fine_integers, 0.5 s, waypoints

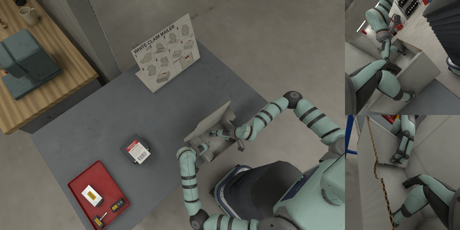R 492 31 813, 3 1 -100, 85 52 3, 81, tips 13 -10 102, 18 89 104, 4 89 105. L 501 160 836, -1 -13 -99, 7 99 -13, 50, tips 13 -9 105, 17 -70 105, 4 -74 105. Base. Camera 462 416 1887, 27 -24 -93, -65 -76 0
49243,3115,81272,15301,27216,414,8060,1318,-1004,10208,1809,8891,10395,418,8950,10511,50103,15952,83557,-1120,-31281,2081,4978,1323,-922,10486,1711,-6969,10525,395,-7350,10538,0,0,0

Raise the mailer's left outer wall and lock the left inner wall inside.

49128,2979,79979,15234,27394,197,7217,862,-338,10281,1773,8858,10405,640,7422,10722,50299,16617,82879,-1121,-31356,-1014,3229,1340,-1901,10375,1714,-6119,10523,397,-6518,10513,-13,4,4
